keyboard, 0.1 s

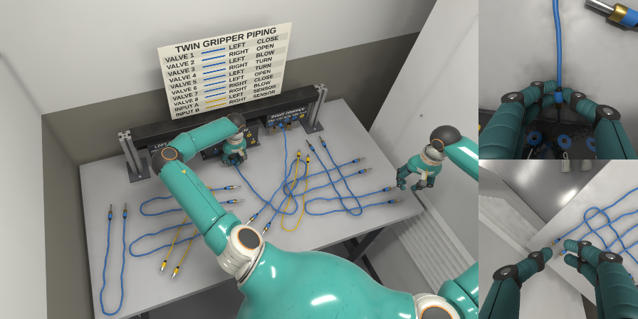R 565 920 556, 2 100 -1, -93 3 36, 15, tips 0 -17 146, 12 15 146, -12 15 146. L 3 1112 772, -1 100 0, -89 -1 -45, 6, tips 0 13 146, 12 -9 147, -12 -11 147. Base. Camera 1128, 2 82 58, 100 -2 0

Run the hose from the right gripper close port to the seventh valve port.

L> r1 x6
